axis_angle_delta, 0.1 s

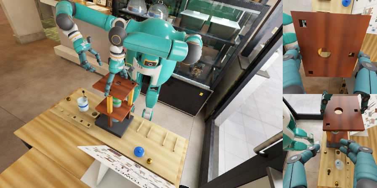R 373 -237 360, 7 64 -76, 99 -11 0, 51, tips 0 -35 145, 12 34 147, -12 34 147. L 442 -95 332, 0 -1 -100, 98 -17 1, 126, tips 0 79 143, 12 -79 143, -12 -79 144. Base. Camera 923 95 751, -74 -9 -67, -25 96 15

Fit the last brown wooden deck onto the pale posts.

right position: 0.0 0.0 0.0; gripper: 5.2; thumb: 0.0 0.0 0.0; index: 0.0 0.0 0.0; middle: 0.0 0.0 0.0
left position: 0.0 0.0 -0.7; thumb: 0.0 -2.2 0.7; index: 0.0 1.4 0.5; middle: 0.0 2.2 0.7
base: 0.0 0.0 0.0
